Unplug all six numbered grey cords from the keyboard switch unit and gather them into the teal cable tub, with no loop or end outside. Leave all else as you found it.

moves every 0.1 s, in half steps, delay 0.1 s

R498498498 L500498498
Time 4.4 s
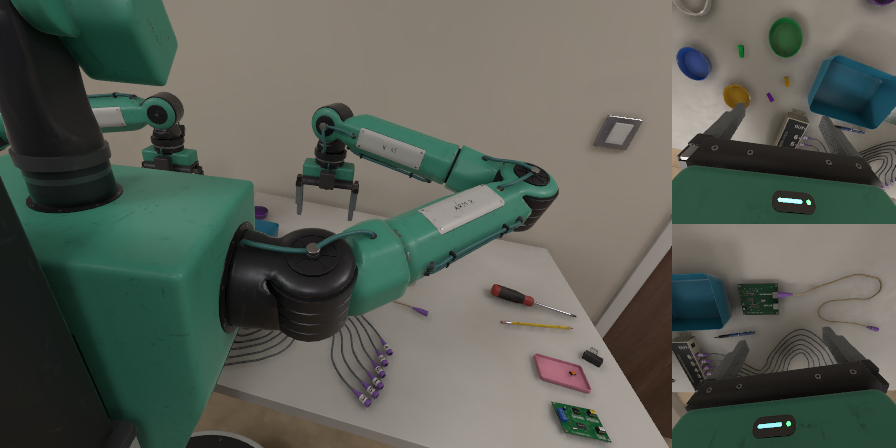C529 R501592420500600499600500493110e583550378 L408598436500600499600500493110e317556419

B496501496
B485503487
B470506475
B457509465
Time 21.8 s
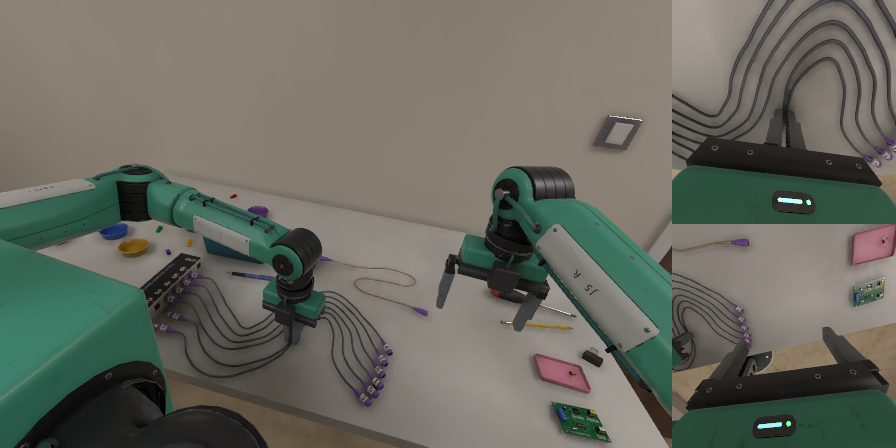C529 R566591346500600499595500469110e582560258 L489635363500600500593500462007e404577401

hold
hold
L498474499498510500500
L498444499498520500500
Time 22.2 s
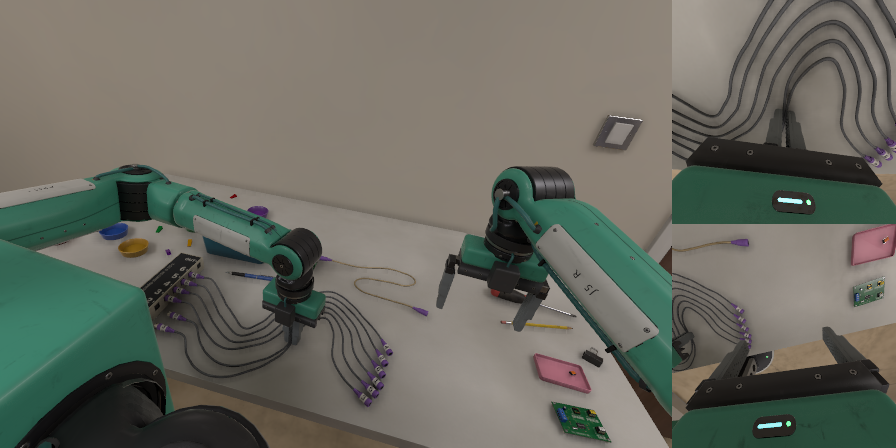C529 R566591346500600499595500469110e582560258 L489635363500600500593500462007e404577401

L498414499500528498500
L498394499500536498500
L498382500500538500500
L498382499500538500500e505432497
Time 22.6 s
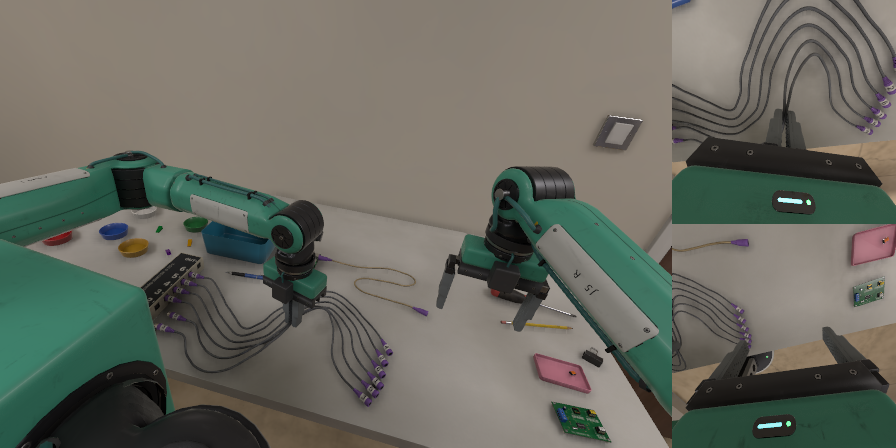C529 R566591346500600499595500469110e582560258 L489618363500600499583499445007e404568402

L498384499502540500500
L498384499502540500500
L498384499500538500500e501416487
L498384499500538500500e500404482
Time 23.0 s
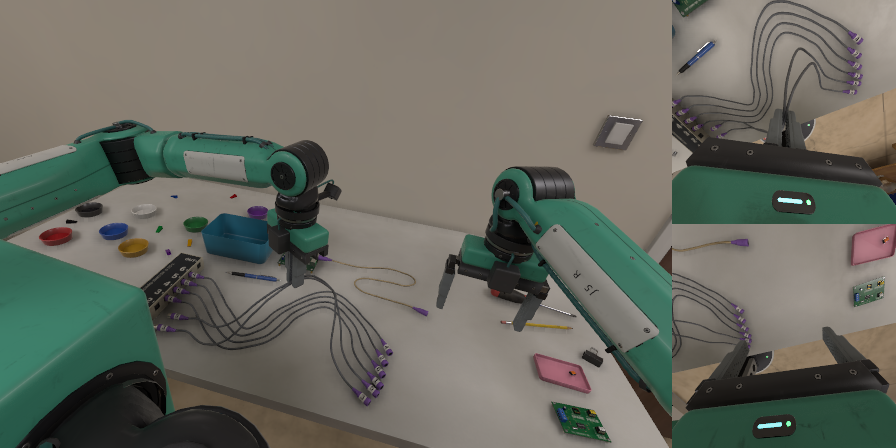C529 R566591346500600499595500469110e582560258 L489593363501600500563500423007e405554401

L498386499500538500500e496402476
L497394497500538500500e494406473
L496410499500538500500e496418472
L496424501500540500500e499446478
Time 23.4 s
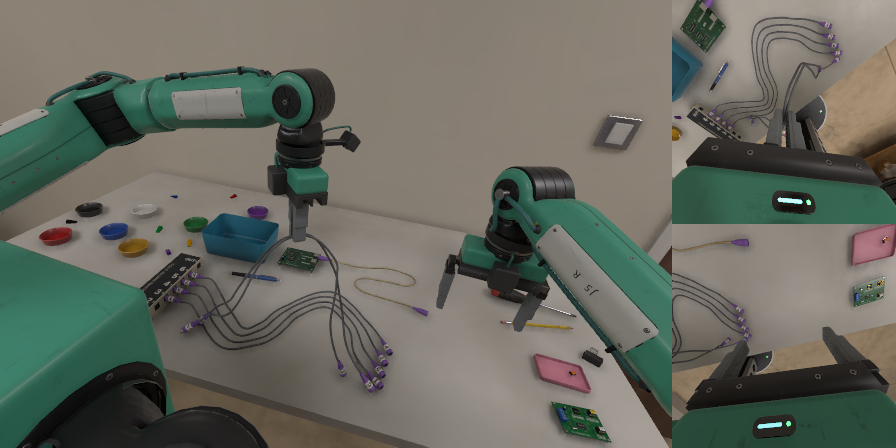C529 R566591346500600499595500469110e582560258 L489570363500600500539499408007e404533396

L493436506500538500500e494454481
L488442511500538500500e488456484
L482438521502538500500e480452484
L478430530502538500500e477454483
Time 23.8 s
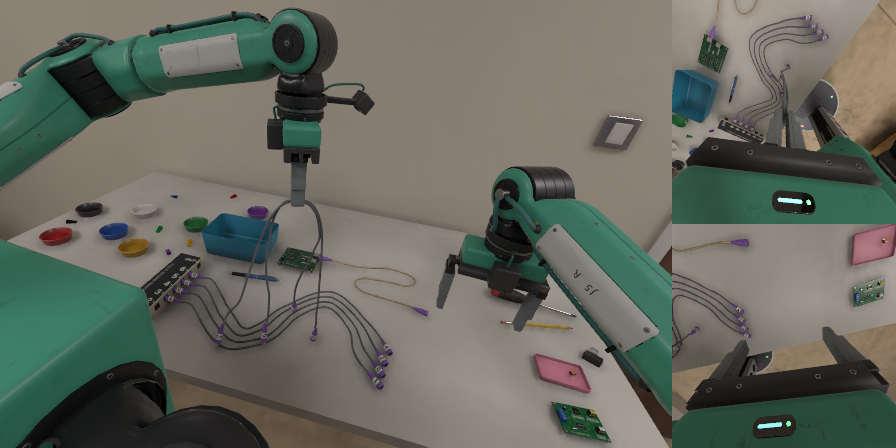C529 R566591346500600499595500469110e582560258 L488555365500600499511499401007e401521392

L472416539500540500500e468442477
L466408547500540500500e462434470
L458408557502538500500e461440472
L453418564502538500500e461448472
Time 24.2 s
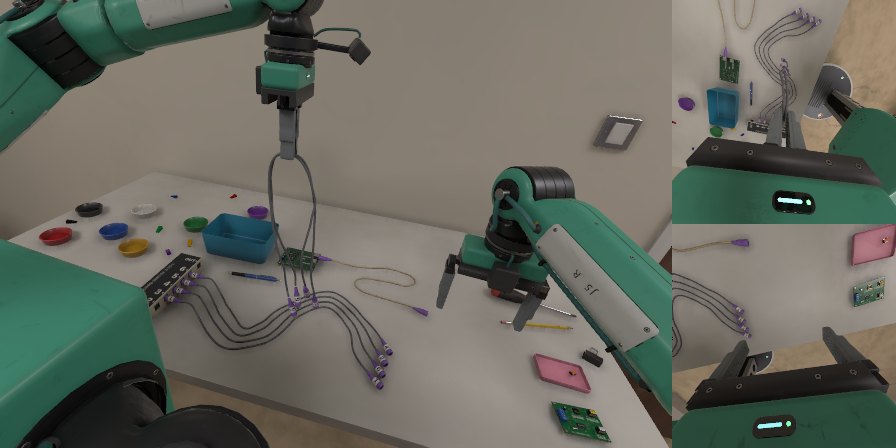C529 R566591346500600499595500469110e582560258 L483538373500600499482499402007e394509387

L450444575502538500500e458466487
L445470583502540500500e457484502
L441490590500540500500e456498512
L439496590500538500500e459510518
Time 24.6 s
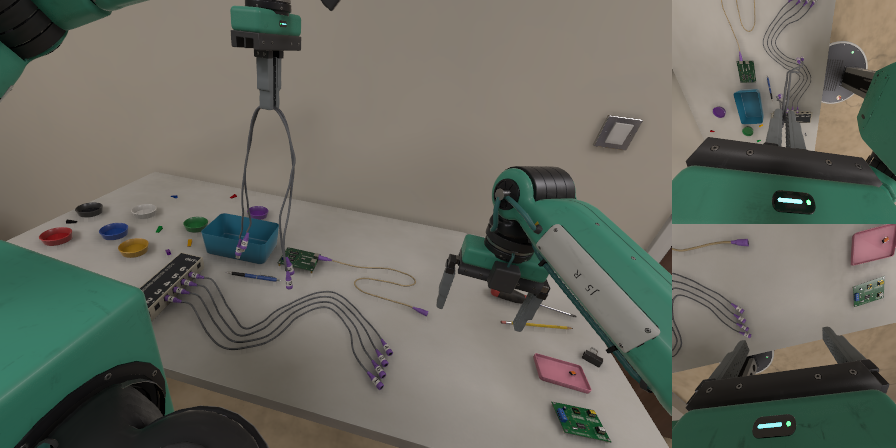C529 R566591346500600499595500469110e582560258 L473526389500600500454500411007e384501384

L437500591502540500500e460508513
L439500590502540500500e466510514
L440496588502538500500e472508511
L442498587502538500500e478506509
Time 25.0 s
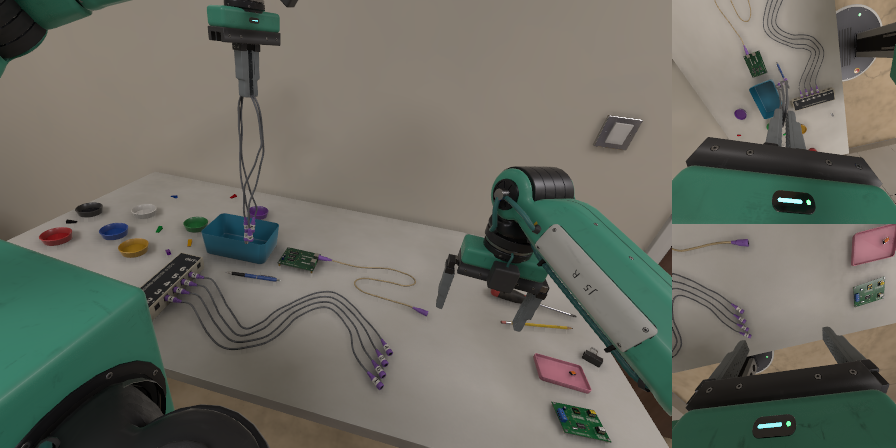C529 R566591346500600499595500469110e582560258 L460526409500600499430500428007e375502387

L445498581502538501500e484510512
L449500573502540501500e491518516
L455500564502540500500e494516512
L461500554500538500500e499504502
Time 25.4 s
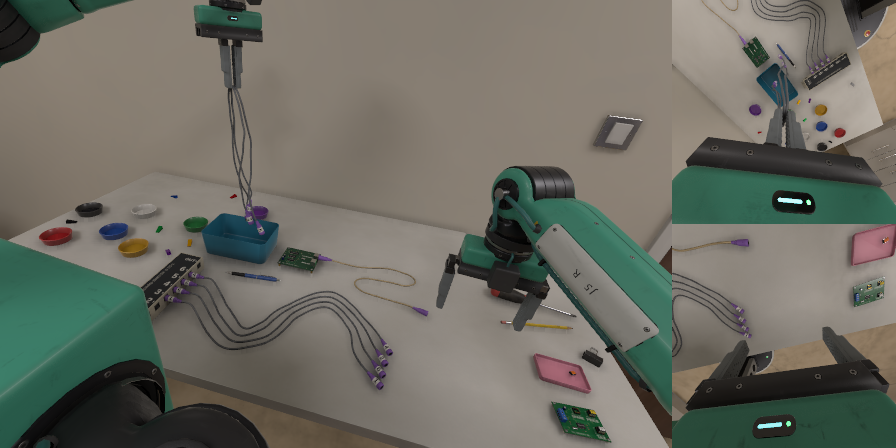C529 R566591346500600499595500469110e582560258 L449526426500600499413500451007e370505389

L467502545500538500500e500502502
L473504535502540500500
L480508527502538500500
L484508518502538500500
